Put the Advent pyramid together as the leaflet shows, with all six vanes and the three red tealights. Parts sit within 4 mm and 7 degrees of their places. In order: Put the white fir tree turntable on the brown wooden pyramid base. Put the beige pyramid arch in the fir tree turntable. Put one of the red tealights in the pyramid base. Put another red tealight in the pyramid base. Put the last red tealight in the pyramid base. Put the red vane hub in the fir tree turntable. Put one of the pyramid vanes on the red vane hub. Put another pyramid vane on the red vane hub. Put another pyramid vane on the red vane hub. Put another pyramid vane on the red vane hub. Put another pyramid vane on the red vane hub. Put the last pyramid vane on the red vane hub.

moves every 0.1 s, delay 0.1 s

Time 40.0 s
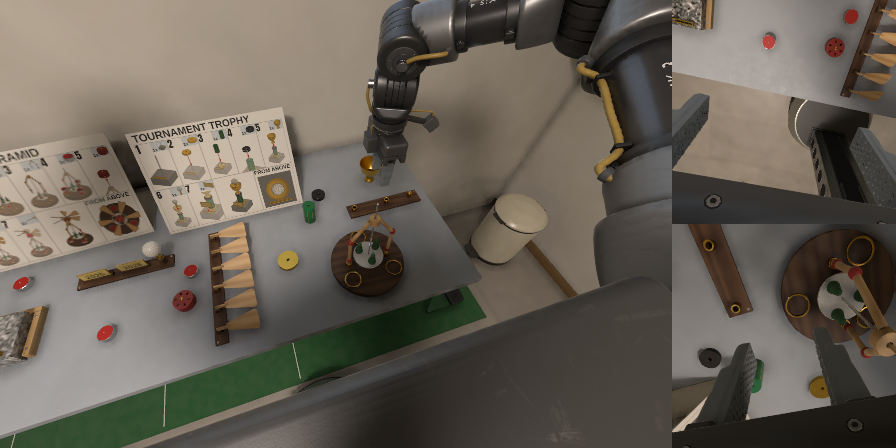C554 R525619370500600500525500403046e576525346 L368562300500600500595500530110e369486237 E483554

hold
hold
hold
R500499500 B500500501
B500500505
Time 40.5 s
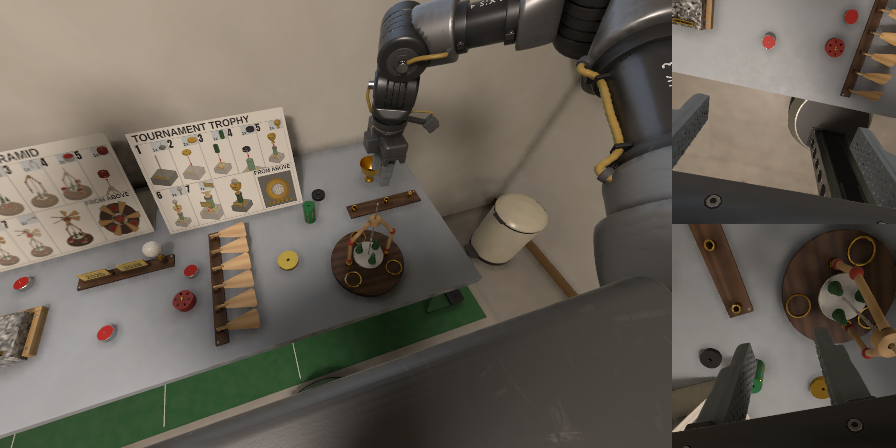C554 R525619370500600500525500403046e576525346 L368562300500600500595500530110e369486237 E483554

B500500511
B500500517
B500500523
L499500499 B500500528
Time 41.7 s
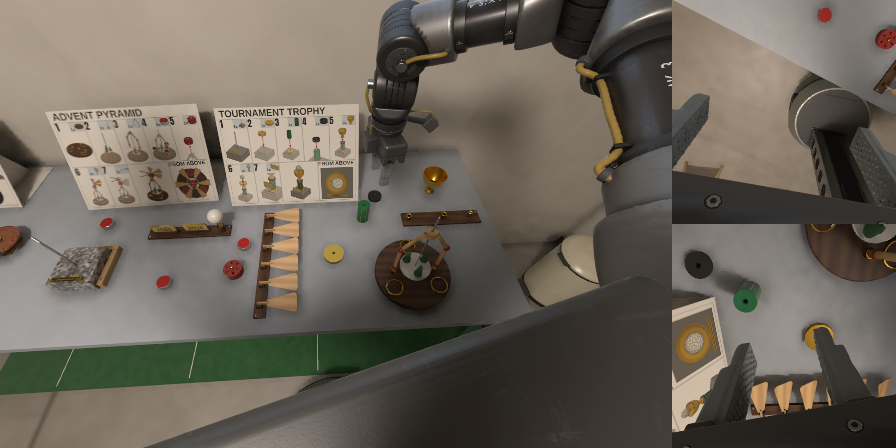C554 R525619370500600500525500403046e576525346 L367563300500600500595500530110e369486237 E483554

R499500500 B500500570
B500500573
B499500576
B499500579
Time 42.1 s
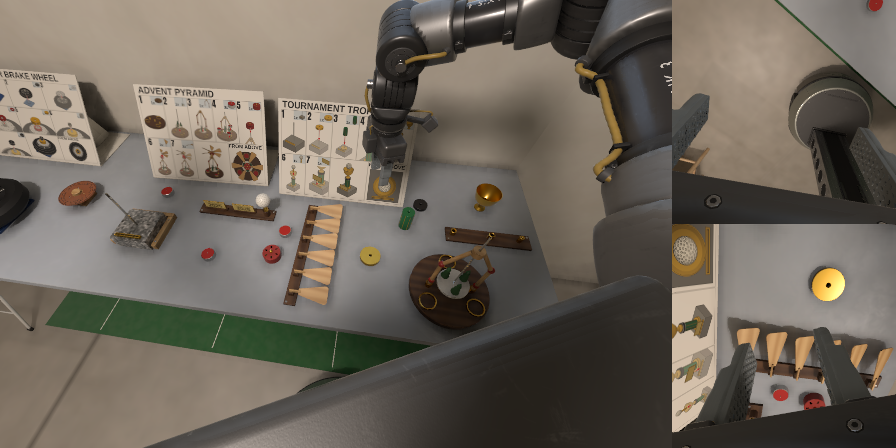C554 R525619370500600500525500403046e575525346 L367563300500600500595500530110e369486237 E483554

B499500582
B499500585
B499500587
L499500499 B499500587
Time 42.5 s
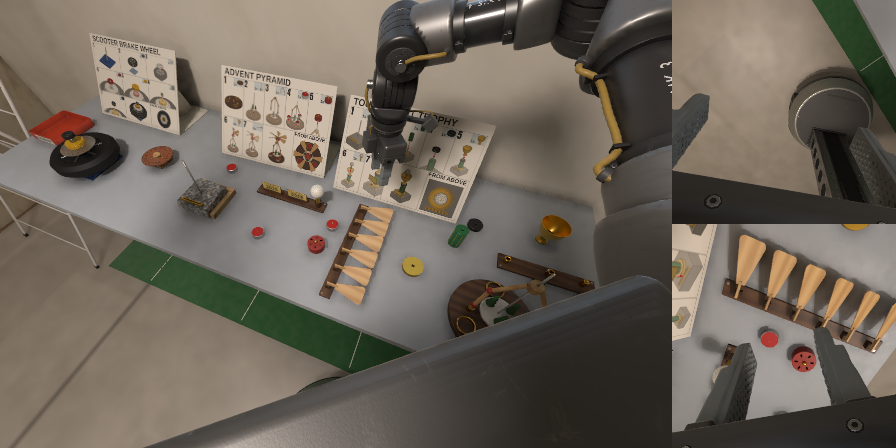C554 R525619370500600500525500403046e575525346 L367563300500600500595500530110e369486237 E483554

R500500500 B500500589
B500500589
B499501589
B499501589
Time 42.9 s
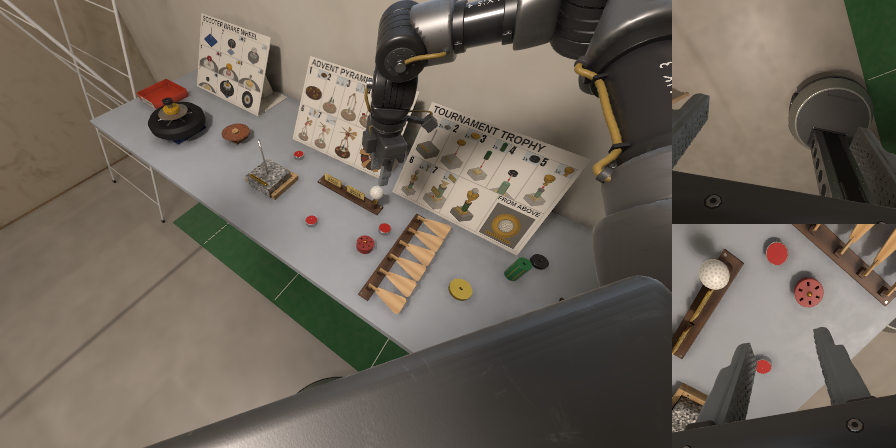C554 R525619370500600500525500403046e575525346 L367563300500600500595500530110e369486236 E483554

B499501588
B499501588
B499501587
B500501585
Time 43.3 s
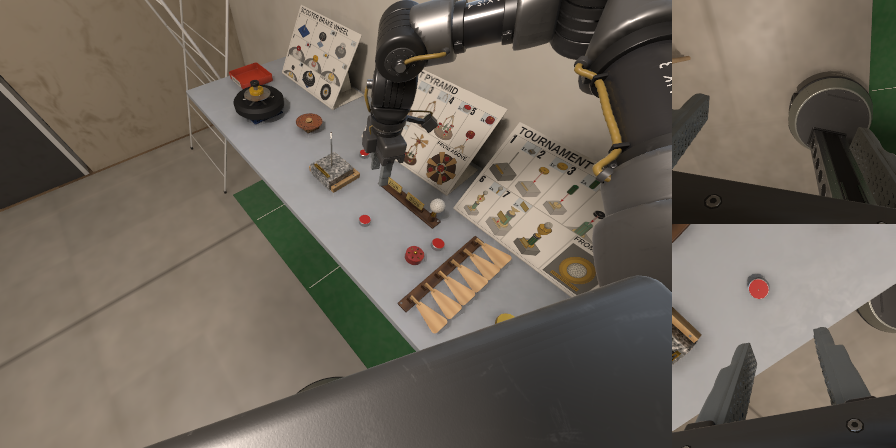C554 R525619370500600500525500403046e575525346 L367563300500600500595500530110e369486236 E483554

B499501583
B499501581
B499501577
B499501575
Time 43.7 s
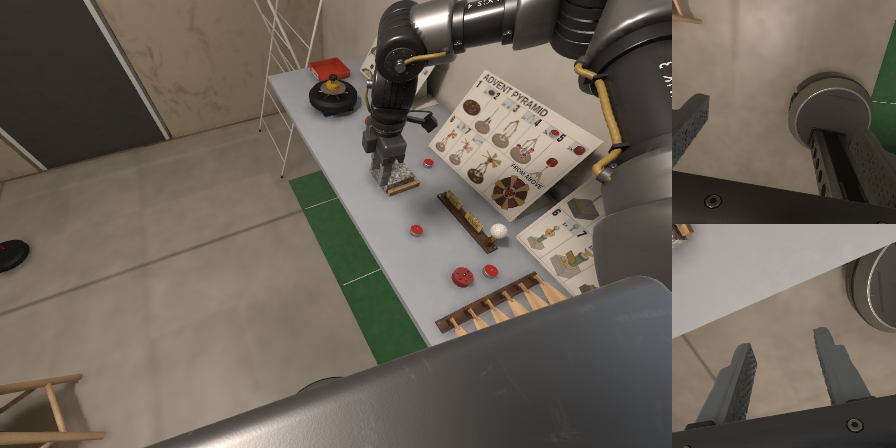C554 R525619370500600500525500403046e572525348 L367563299500600500595500530110e369486232 E483554

L501499500 B499501571
B499501568
B499501564
L501500500 B499501559
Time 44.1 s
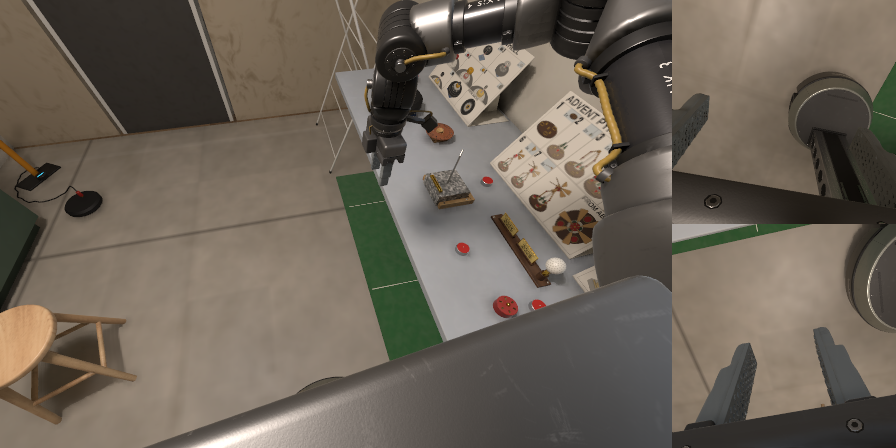C554 R525619370500600500525500403046e572525348 L367562300500600500595500530110e369486233 E483554

L501500500 B500501555
R501500499 B500501550
R501500500 B499501544
L501500501 B499501540
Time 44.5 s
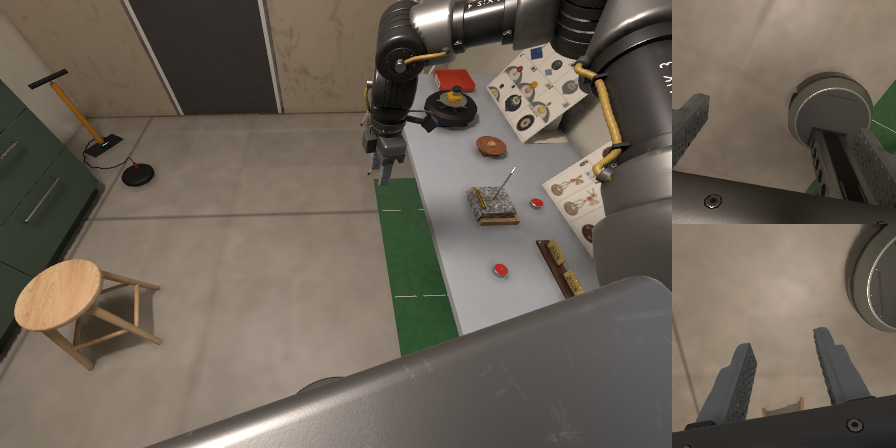C554 R525619370500600500525500403046e575525346 L367563300500600500595500530110e369486237 E483554

B499501535
L501499500 B499501530
R501500500 B499501524
B500501519
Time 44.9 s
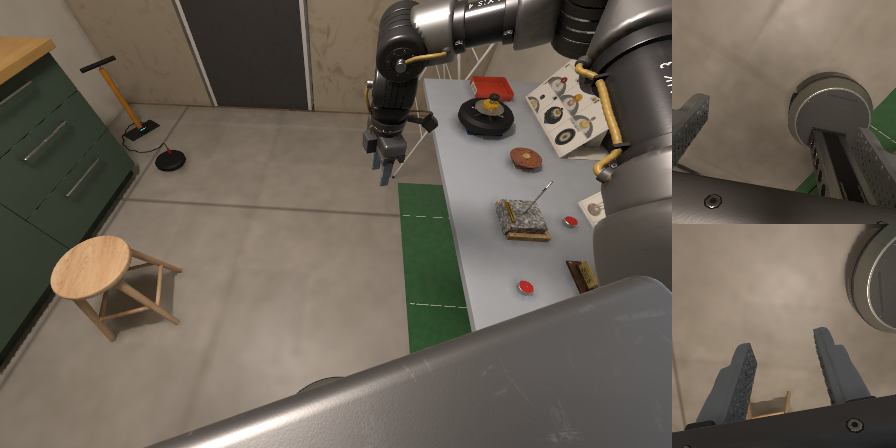C554 R525619370500600500525500403046e574525347 L367563300500600500595500530110e369486236 E483554

R501500500 B500501513
R502500500 L501500501 B500501507
B501501500
B505501491
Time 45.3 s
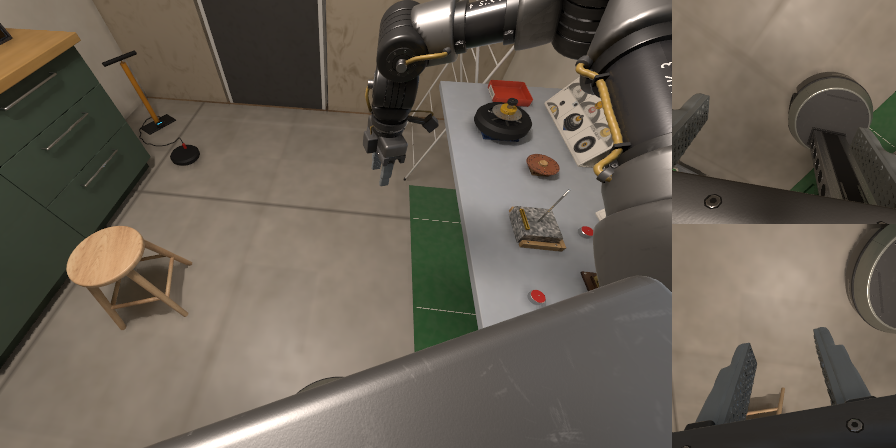C554 R525619370500600500525500403046e576525346 L367563300500600500595500530110e369486237 E483554

R500500500 L501499501 B510501480
R500501501 B516501468
L501501504 B522500456
B528500445
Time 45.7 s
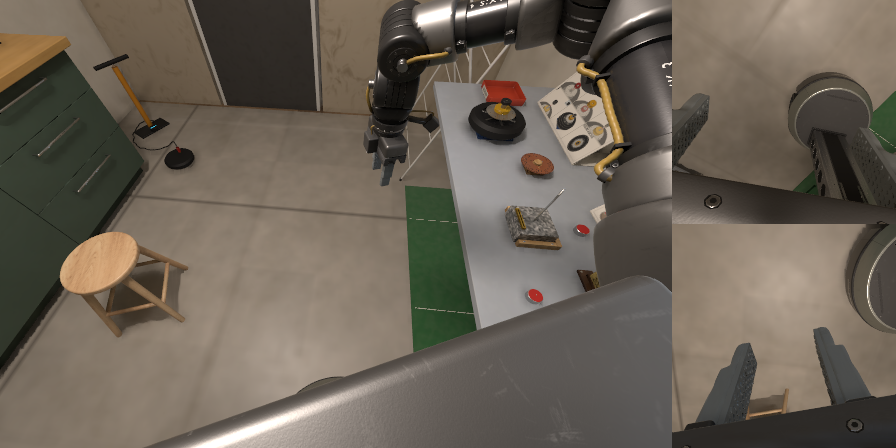C554 R525619371500600500525500403046e576525347 L368562300500600501595500530110e369486238 E483554

R502501501 L502500503 B533499434
B537498425
B540497417
R502501501 L502500502 B544496414
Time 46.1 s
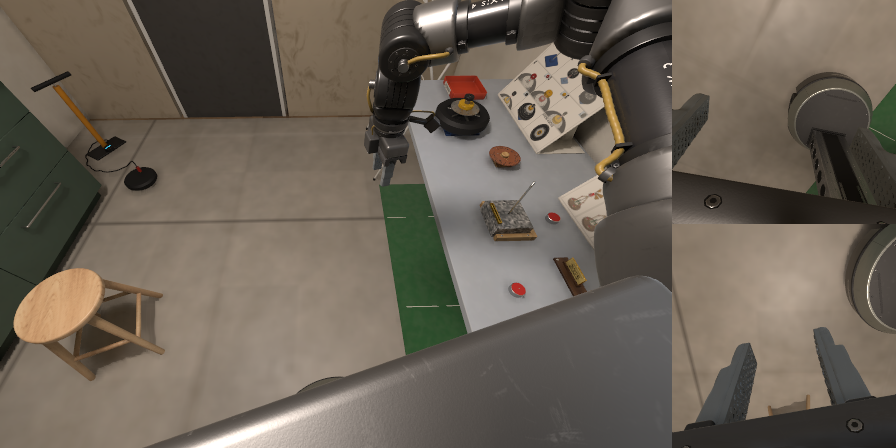C554 R526619370500600500524500403046e579525346 L368563301500600500595500530110e370486243 E483554

B547496411
R501501501500501500500 B548495410
B549495408
B550494408
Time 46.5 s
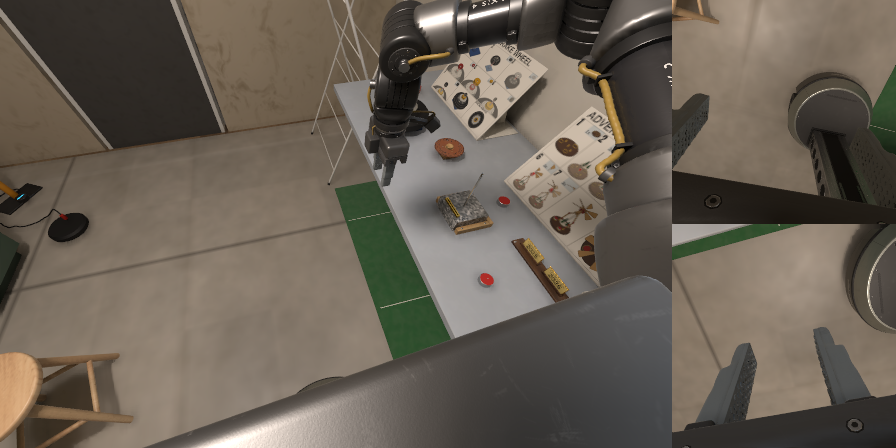C554 R526619370500600500524500403046e577525346 L368563301500600500595500530110e370486238 E483554

R502499499 B551494410
B549494414
B548494418
B546495422
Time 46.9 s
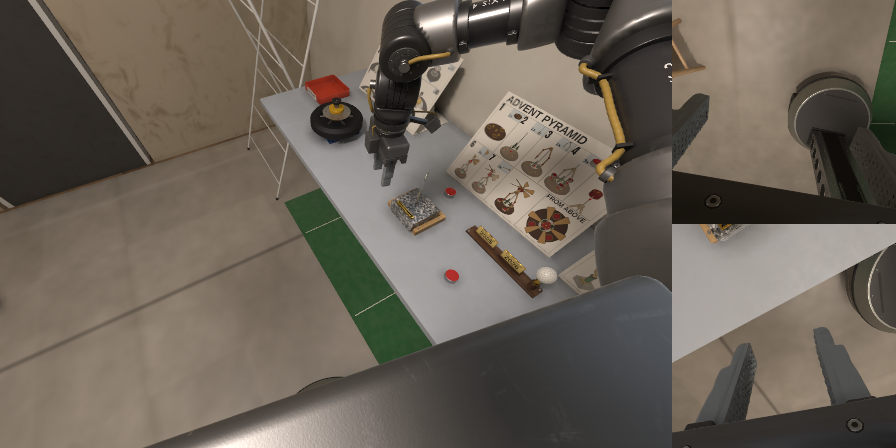C554 R526619370500600500524500403046e577525345 L368563301500600500595500530110e370486238 E483554

B543495429
R500500500 B539496437
B535496445
L500498497 B531497453
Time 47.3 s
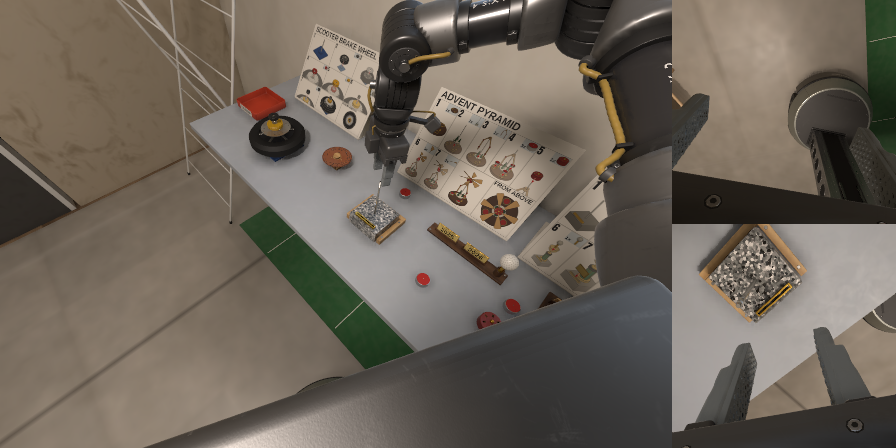C554 R526619370500600500524500403046e579525345 L368563301500600500595500530110e369486242 E483554

B525497461
R499499498500499500500 L500499497 B520498470
B514498478
R499498498 B508498487
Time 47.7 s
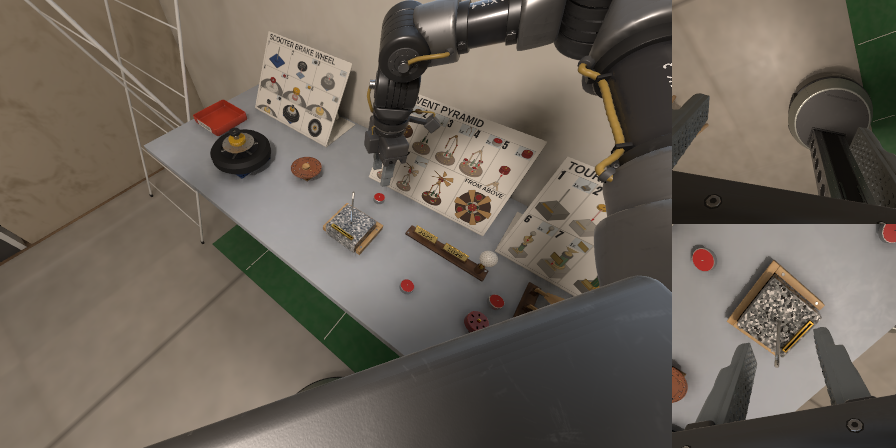C554 R526619370500600500524500403046e576525345 L368563300500600500595500530110e369486237 E483554

R498498498 L499500496
R499498498
hold
hold
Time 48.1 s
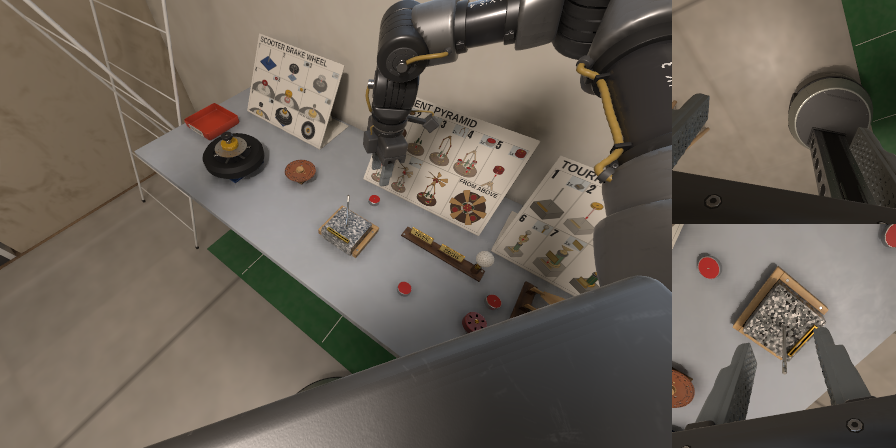C554 R525619370500600500525500403046e576525346 L368563300500600500595500530110e369486237 E483554

hold
hold
hold
hold
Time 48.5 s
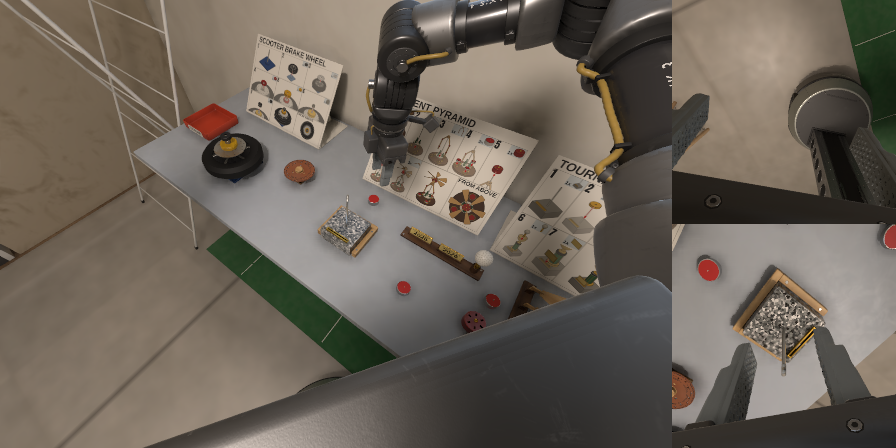C554 R525619370500600500524500403046e576525346 L368563300500600500595500530110e369486237 E483554

R502509505501499498503 B500500500
R505520513501497496506
R507533523501495494500
R509543531502493492505
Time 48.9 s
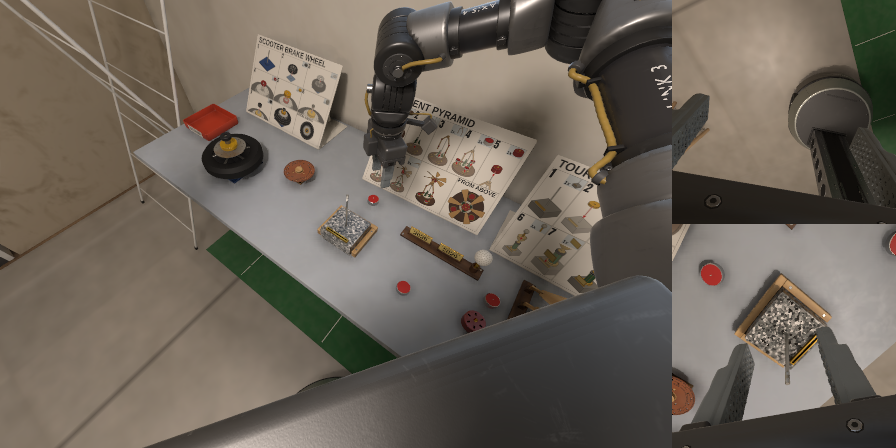C554 R526622372502600501525500403050e573527347 L368563300500600500595500530110e369486238 E483554

R511548535504491491500
R512550535505490490500e468541506
R511553534505490490500e468550504
R511554531505490490500e469553499
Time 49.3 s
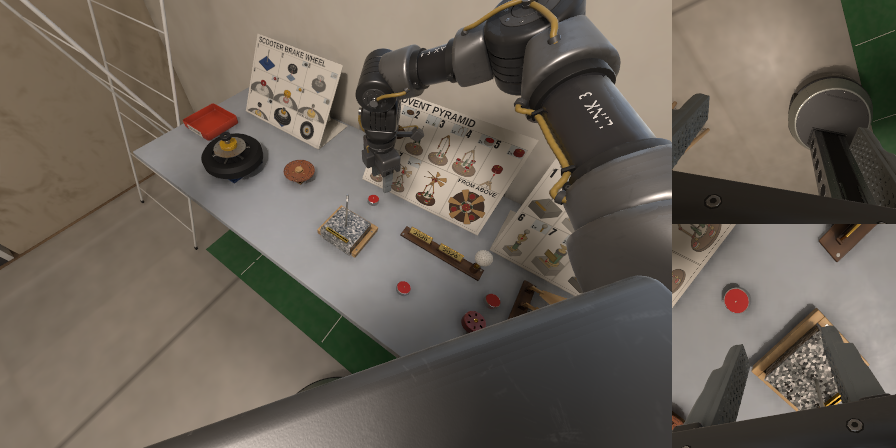C554 R530642386515599506538500407057e561541350 L368562300500600500595500530110e369486237 E483554

R510553528505491491500
R508549523505492492503
R505538516505494494500
R503525511504496496500
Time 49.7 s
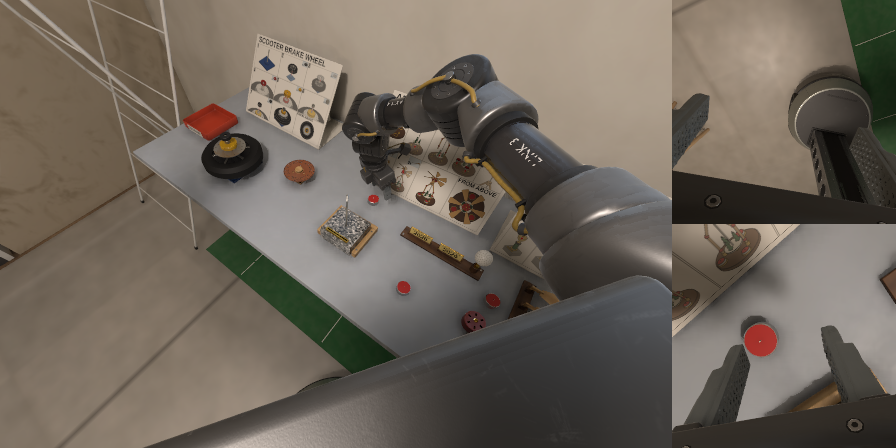C554 R534664398526596514549499413059e547562348 L368562300500600500595500530110e369486237 E483554

R501513506
hold
hold
hold
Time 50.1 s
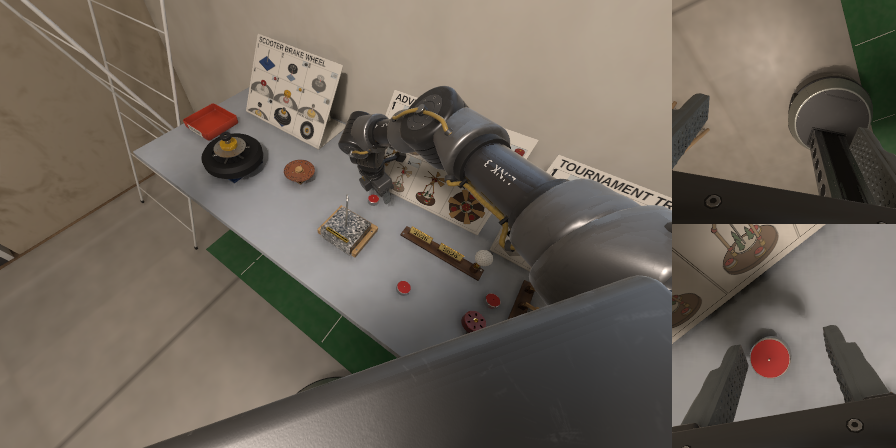C554 R535671401529594518552500414060e542569346 L368562300500600500595500530110e369486237 E483554

hold
hold
R494503502
R489507504500500499497
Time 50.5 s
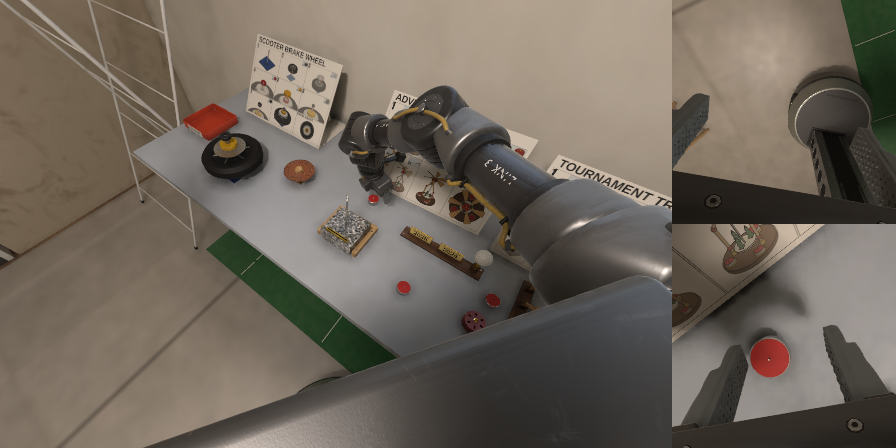C554 R535671401529594518552500414060e542569346 L368562300500600500595500530110e369486237 E483554

R488512505
R491515505
R497516504500500500497e477536479
R501513502e482534479
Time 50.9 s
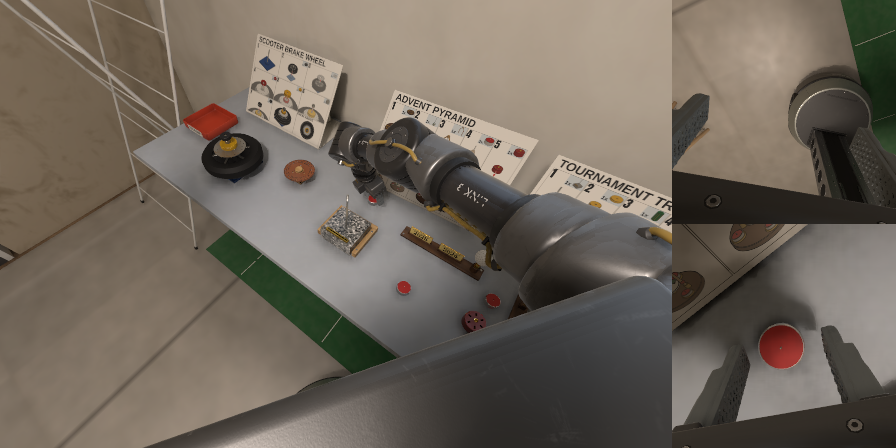C554 R531676403530594517552499414054e532579341 L368563300500600500595500530110e369486237 E483554

R502507501501499501500e491522486
Re497508495
hold
R500500501500500499460
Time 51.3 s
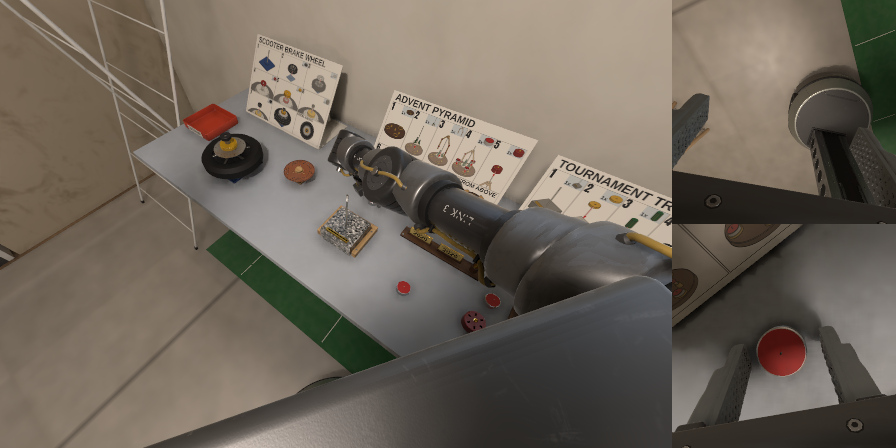C554 R531679403529594518552500415054e527588335 L368563300500600500595500530110e369486237 E483554

R500500501500500500460
R500500500500500500460
hold
hold
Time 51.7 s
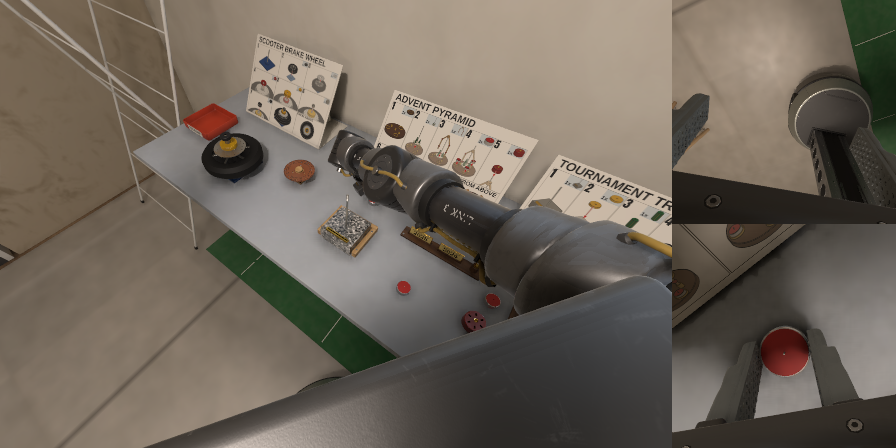C554 R531678404529594518552500415036e527588336 L368562300500600500595500530110e369486237 E483554

hold
hold
R501491500500502500500e503489506
R502479499500506500500e509475514
R506466495500518500500e509468516
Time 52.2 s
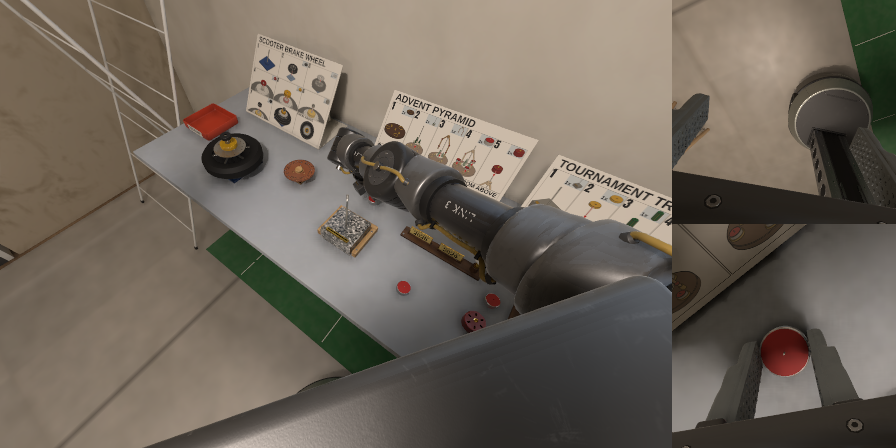C554 R531676404530594518551500414036e528587336 L368563300500600500595500530110e369486237 E483554

R512459490500529500500e507468515
R517453487499530500500e520458519
R519449485499525500500
R519448485499518500500
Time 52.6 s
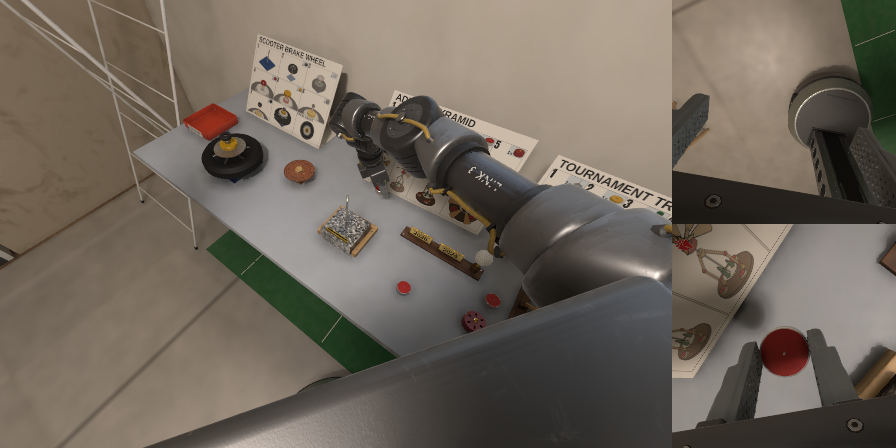C554 R536659400534594507517501401036e533572344 L368563300500600500595500530110e369486237 E483554

R518451486499515500500e535452511
R515461489499512500500e522460507
R511473491499509499500e513471504
R506486494e507485501 Le500500500
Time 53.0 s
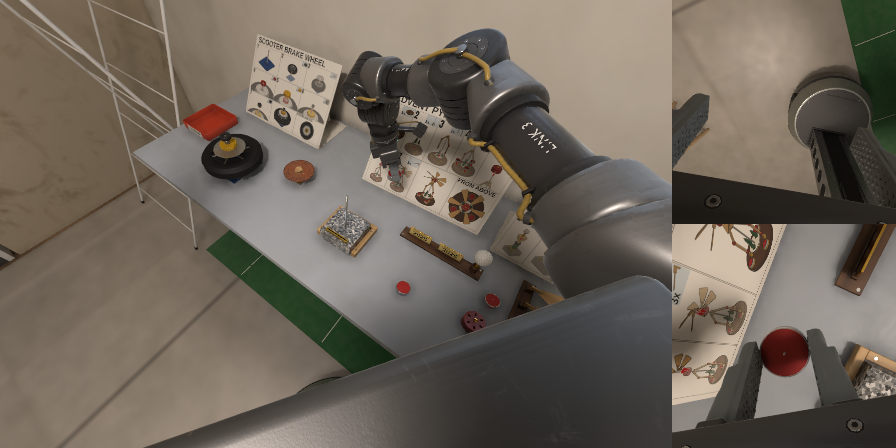C554 R542642396534594500499501400036e548552350 L368562300500600500595500530110e369486237 E483554

hold
R501499500500501500500
hold
hold
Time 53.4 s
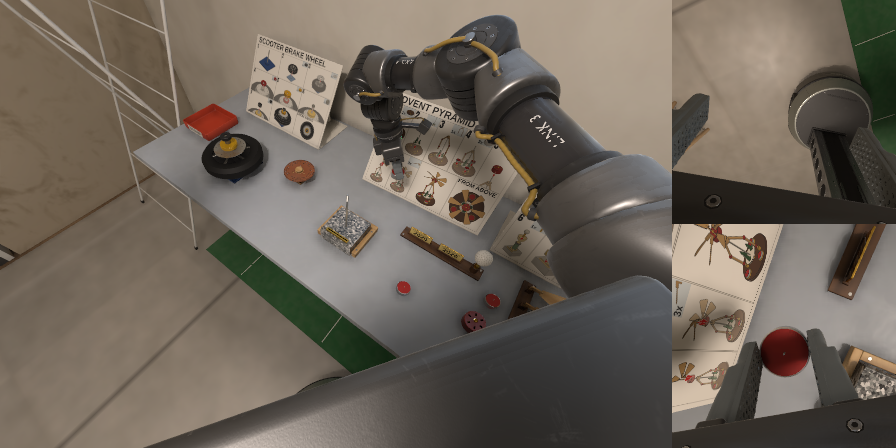C554 R544639394534594498495500400036e550548350 L368563300500600500595500530110e369486237 E483554

hold
B500500496
B500500489
B500500479
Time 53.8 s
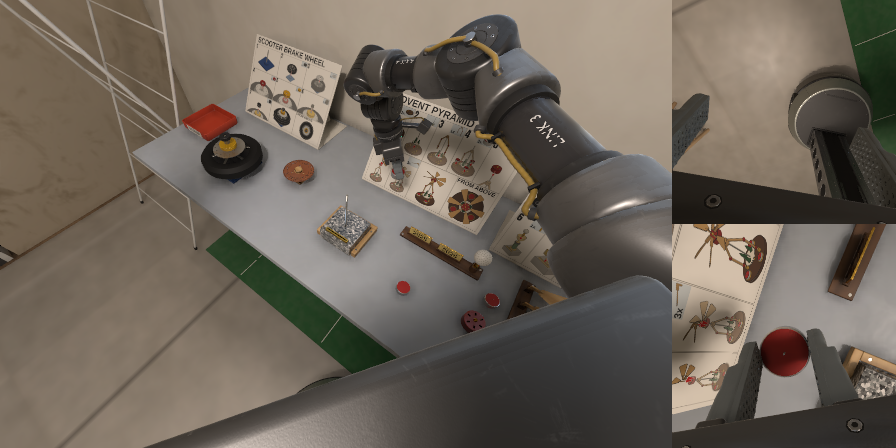C554 R544639394535594498495500400036e550548350 L368563300500600500595500530110e369486237 E483554

R502501501 L502499501 B500500469
B500500459
R502500500 L502499502 B500500451
B500500444
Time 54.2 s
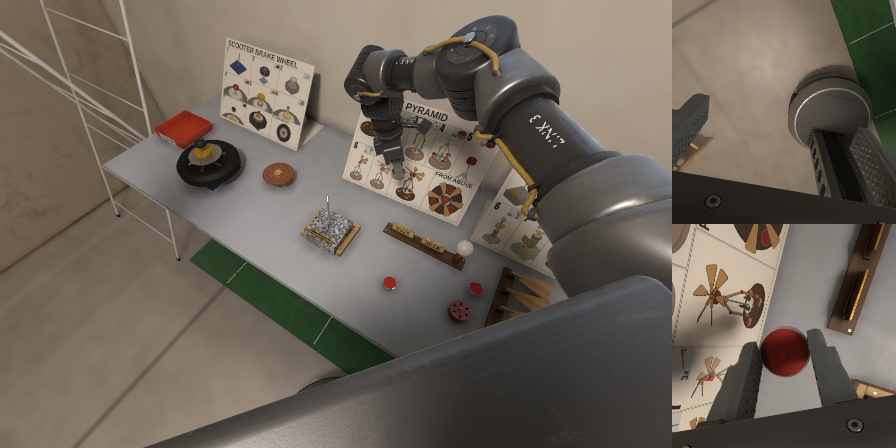C554 R544639394535594498495500400036e548548351 L368563300500600500595500530110e369486235 E483554

R501500500 B500500437
R501500499 L501500500 B500500430
B500500425
R502500500 B499500421
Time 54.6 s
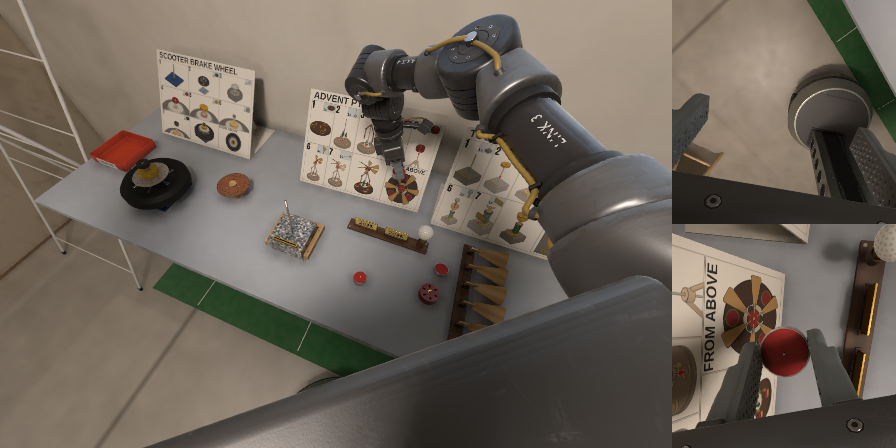C554 R544639394535594498495500400036e547548351 L368563301500600500595500530110e369486234 E483554

B499500418
B500500416
B500500416
B499500416
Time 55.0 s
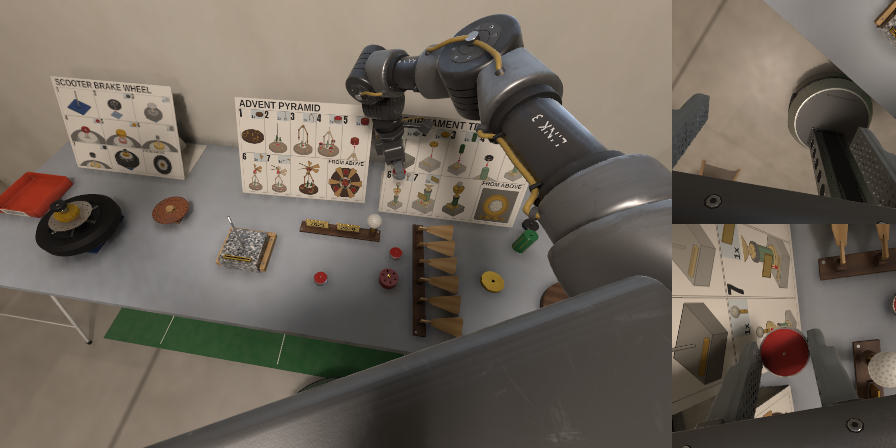C554 R544639394534594498495500400036e547548351 L368563301500600500595500530110e369486234 E483554

B499500418
B500500420
B500500424
B500500429
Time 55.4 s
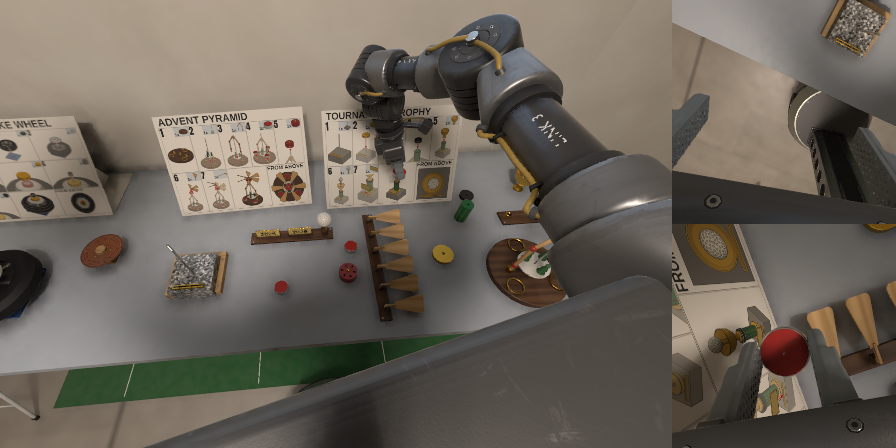C554 R544639394534594498495500400036e547548351 L368563301500600500595500530110e369486234 E483554

B500500436
R499499499 B500500443
L499500498 B499500451
B499500458
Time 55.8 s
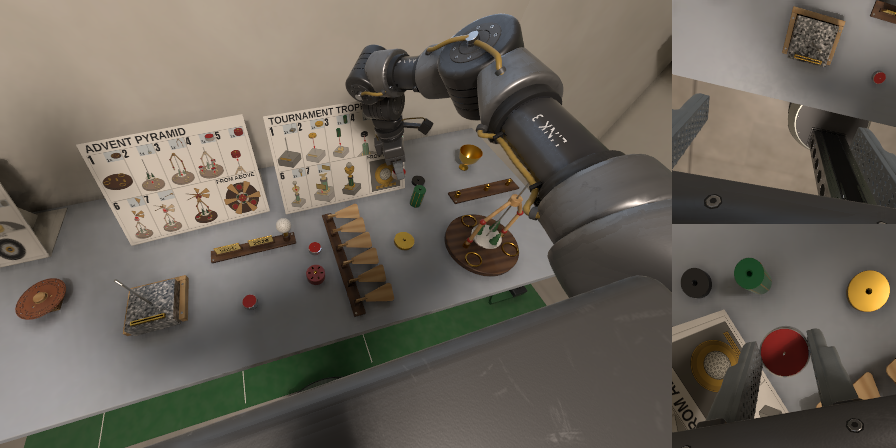C554 R544639394534594498495500400036e548548350 L368563301500600500595500530110e369486235 E483554

R499499500 B500500467
B500500476
R498500500 B500500487
L498500498
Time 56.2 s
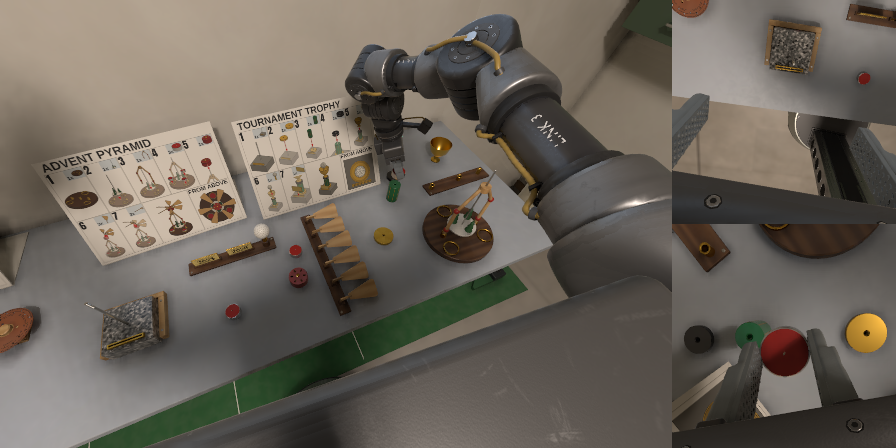C554 R544639394534594498495500400036e549548350 L368563300500600500595500530110e369486237 E483554

R498499499
L499500498
hold
hold
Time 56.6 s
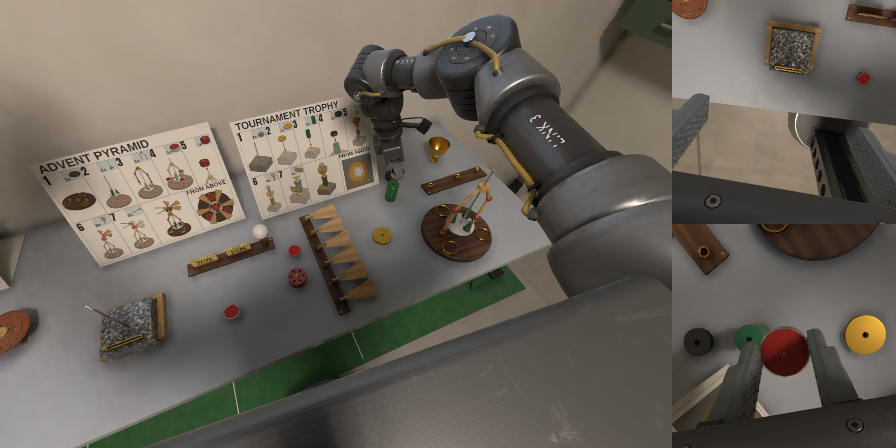C554 R544639394535594498495500400036e550548350 L368563300500600500595500530110e369486237 E483554

hold
hold
hold
R509504498500502500500
